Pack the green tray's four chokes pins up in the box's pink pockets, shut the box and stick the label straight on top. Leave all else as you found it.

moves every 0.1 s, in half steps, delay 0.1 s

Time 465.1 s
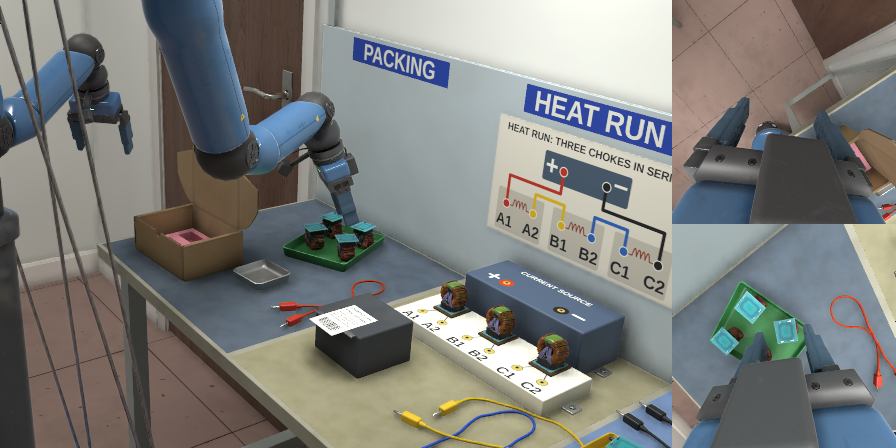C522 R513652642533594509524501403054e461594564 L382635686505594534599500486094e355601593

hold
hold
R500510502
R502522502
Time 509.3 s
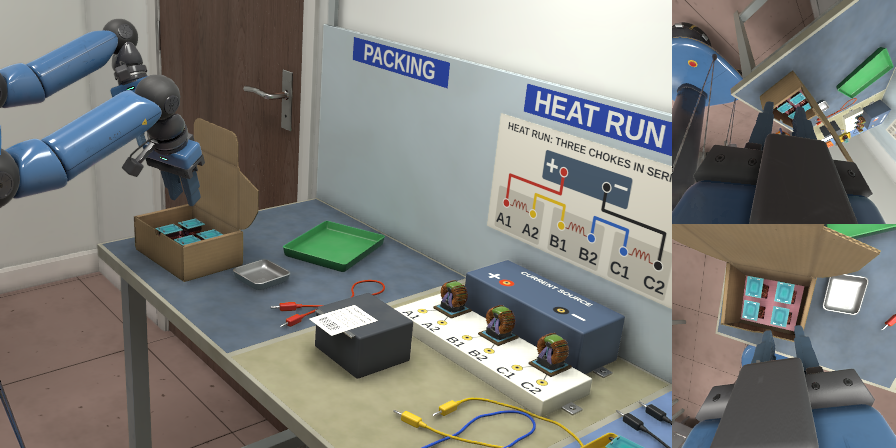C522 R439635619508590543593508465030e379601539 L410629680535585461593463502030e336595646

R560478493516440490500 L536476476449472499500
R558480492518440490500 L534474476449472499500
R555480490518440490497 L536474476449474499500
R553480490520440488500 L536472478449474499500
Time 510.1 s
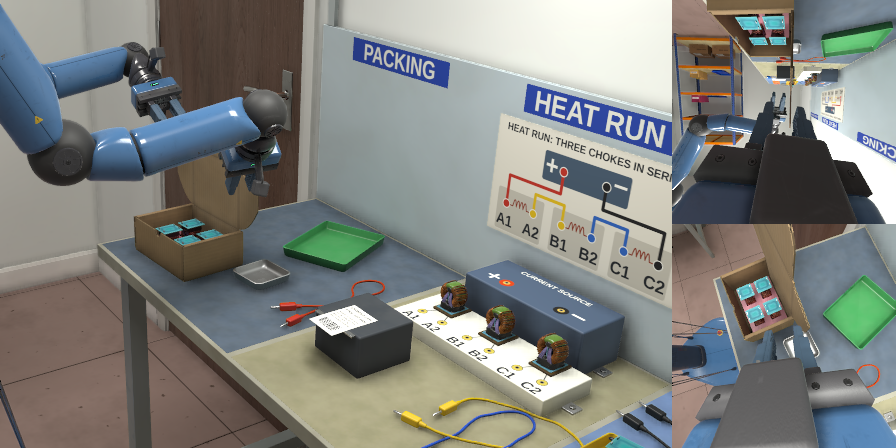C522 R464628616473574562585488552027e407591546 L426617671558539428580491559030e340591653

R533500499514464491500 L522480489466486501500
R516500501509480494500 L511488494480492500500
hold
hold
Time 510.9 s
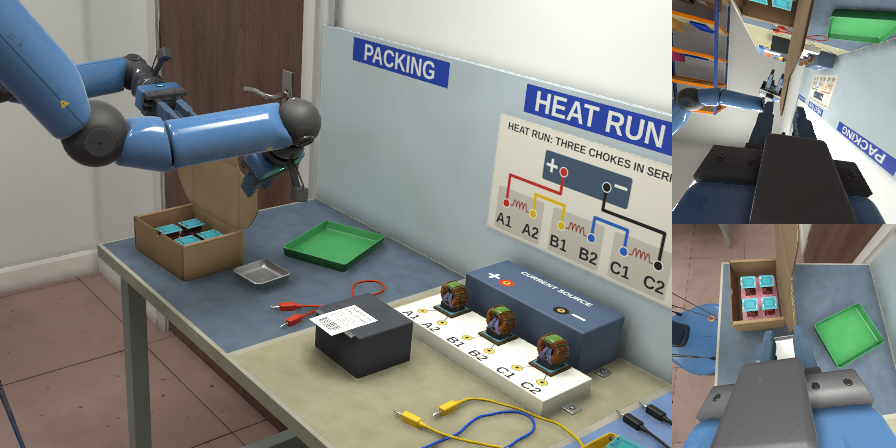C522 R468628616465571562574480564027e415586548 L429614669562527427576501565030e340591652

L502500500
hold
L500498498
hold
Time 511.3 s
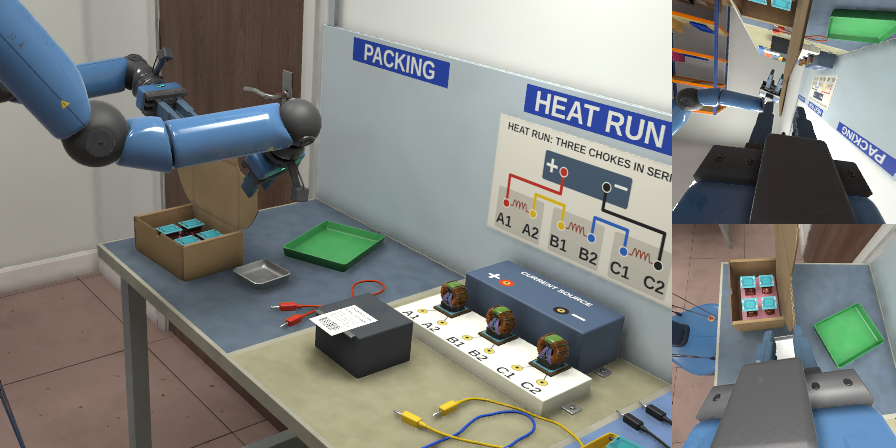C522 R468628616465571562574481564027e415586548 L429614669562527427576501565030e340591652

hold
L508500490502500500500
L516500480503500497482
L523500473
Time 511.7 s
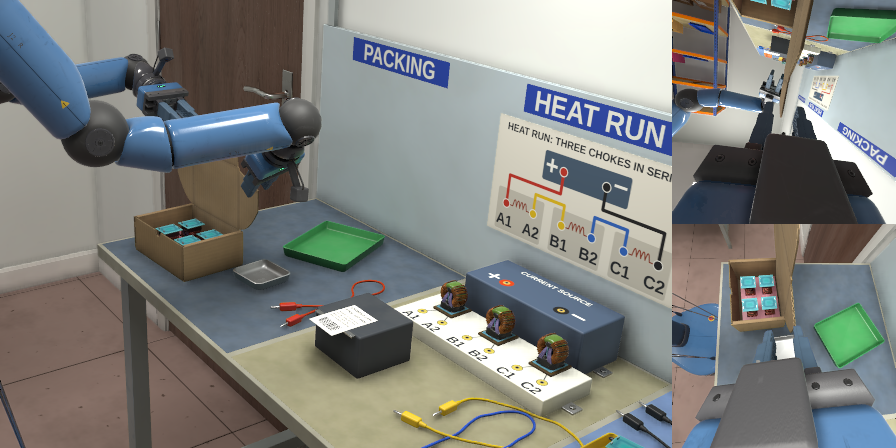C522 R468628616465571562574481564027e415586548 L431614667563528427576500565030e340591651

L524500468502500498500
L514500468508500490500
L500502471516500480500
L486502474525500472500
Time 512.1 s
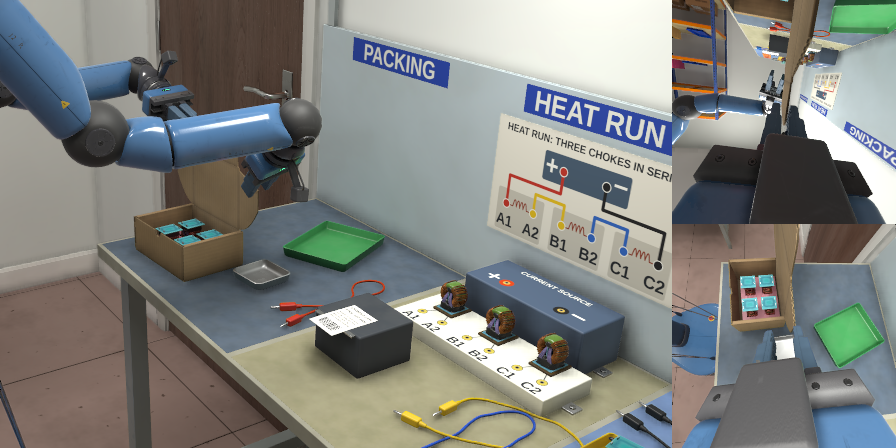C522 R468628616465571562574481564027e415586548 L434615660565527429576490565012e339594647

L476504475531500465500
L472506475532500460500
L470508476532500460500
L473512477533500462500
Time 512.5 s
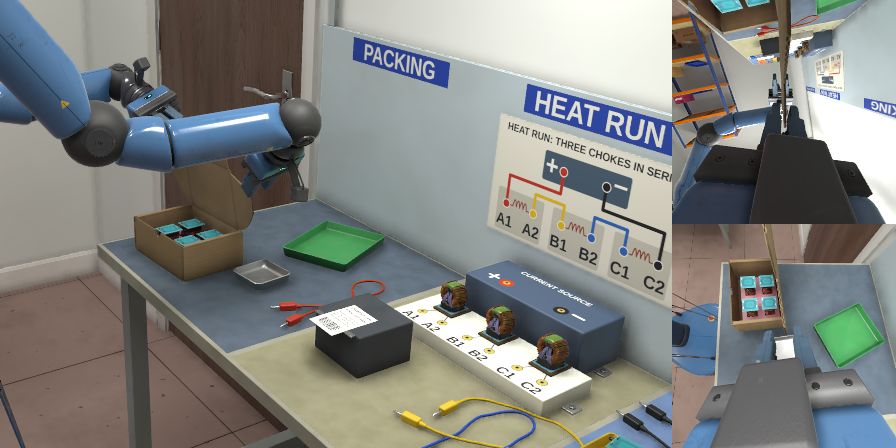C522 R468628616465571562574481564027e415586548 L429616655572524435567454558012e329599637

L475514477533500462500
L475516479533500462500
L477518480534500460500
L480520484534500460500
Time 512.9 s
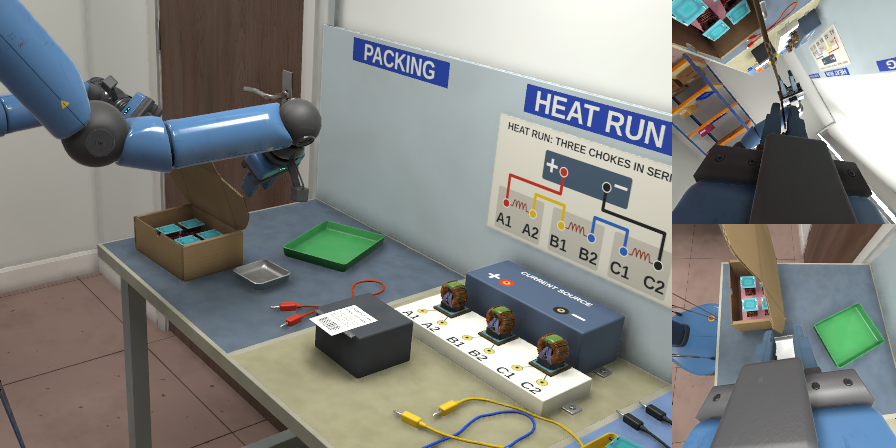C522 R468628616465571562574480564027e415586548 L423619650579518441549423542013e320601629

L485520487533500462500
L490522492533500462500
L495524497535500462500
L498524500535500462500
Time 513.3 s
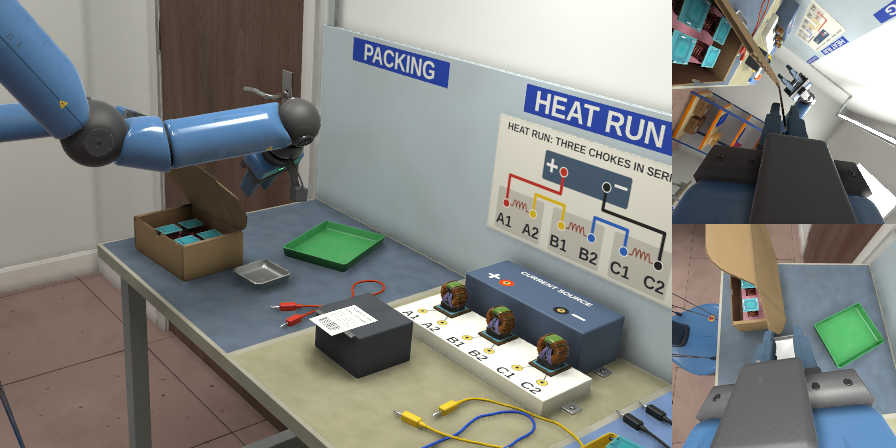C522 R468628615466571562574480564027e415586548 L420623648582508444523405520013e317602625

L500522500535500462500
L500522502533500462500
L503522503533498462500
L505522503535498462500
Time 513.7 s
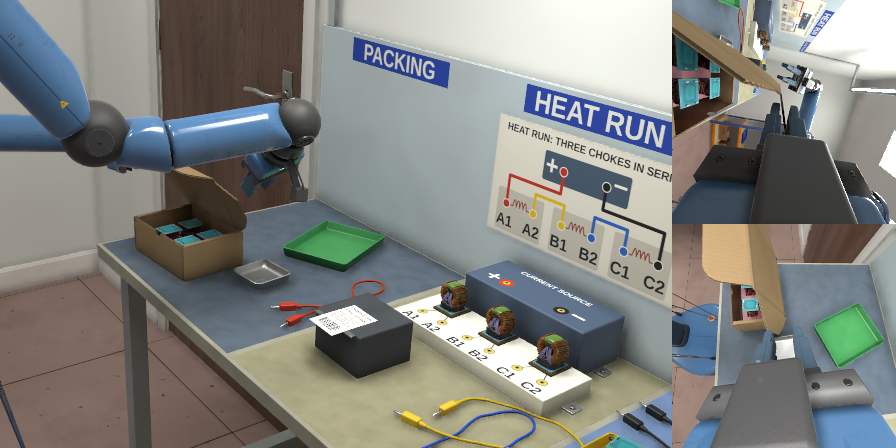C522 R468628616465571562574480564027e415586548 L420627648583497445493400495013e318602627

L505522503535500462500
L508520507535500462500
L510520508533500462500
L510518508533500462500
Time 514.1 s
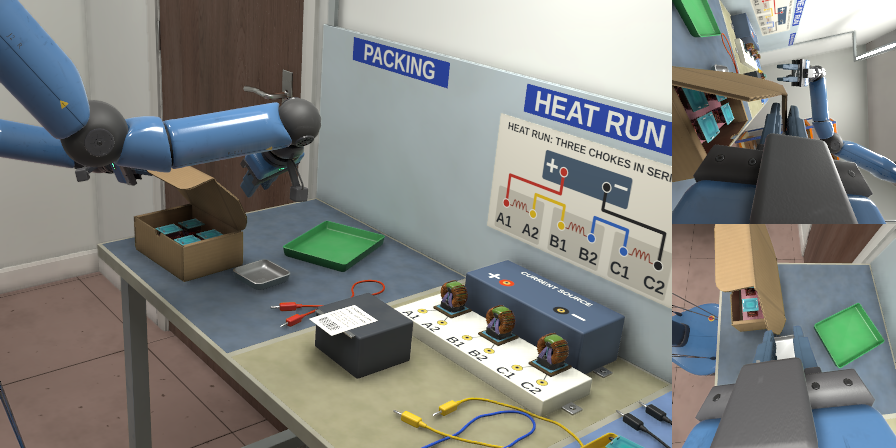C522 R468628616466571562574480564027e415586548 L421631648581487443465411471013e324600632

L510516508533500462500
L508514507530500467500
L507510505525500474500
L505506503515500486500
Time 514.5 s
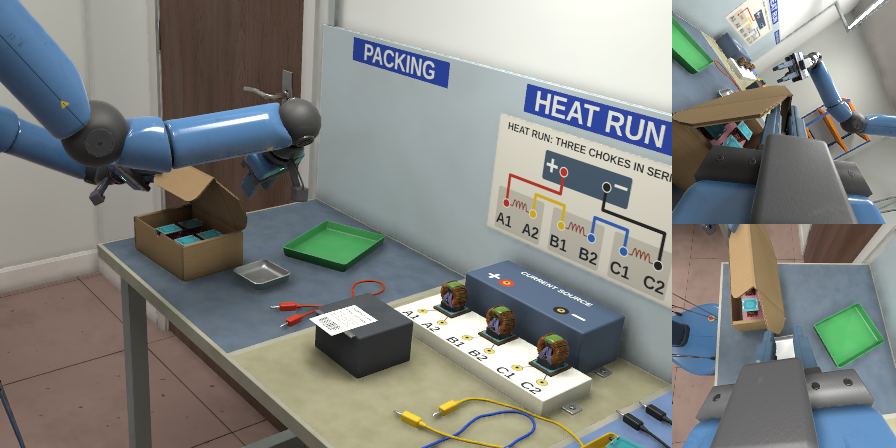C522 R468628616465571562574480564027e415586548 L422634650577479439445431454013e332597641

L502504502
L500502500502500500500
L500502500
hold
hold
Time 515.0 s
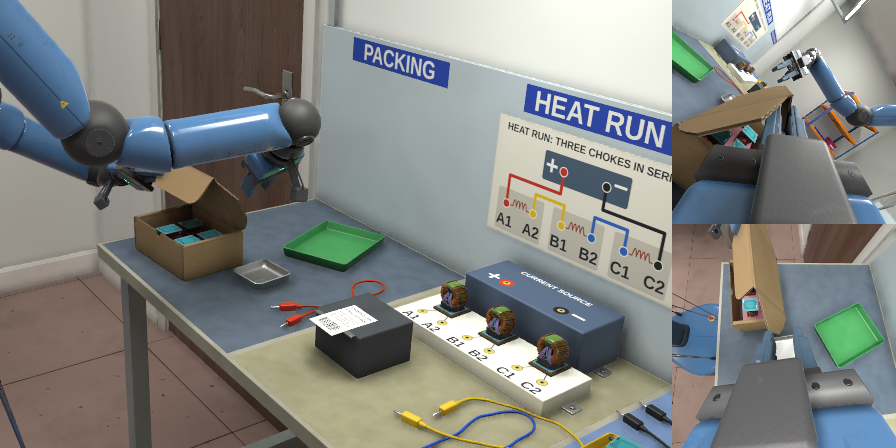C522 R468628616465571562574480564027e415586548 L422634650576479439443434452013e333597642

hold
hold
L500500500500500500500
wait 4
L502502500500500502500
L502504502499500504500
hold
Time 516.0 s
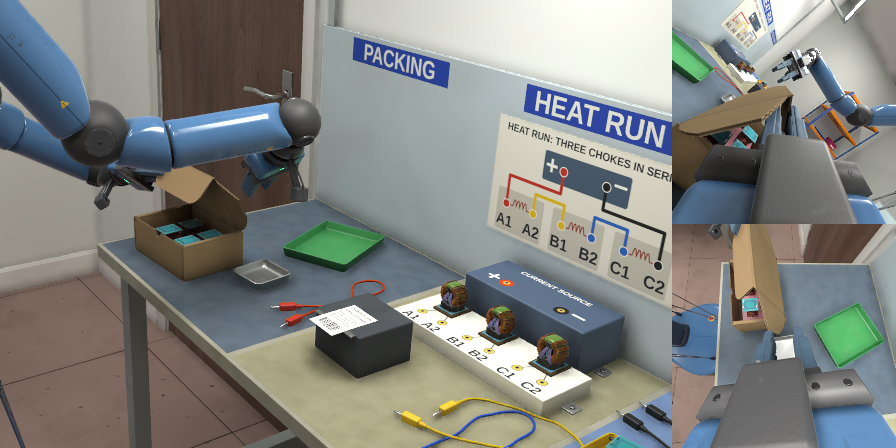C522 R468628616465571562574480564027e415586548 L422634650576479439443433452013e333597642

hold
hold
L502496500490500512515
L502490500479500527500
L500486500469500537500
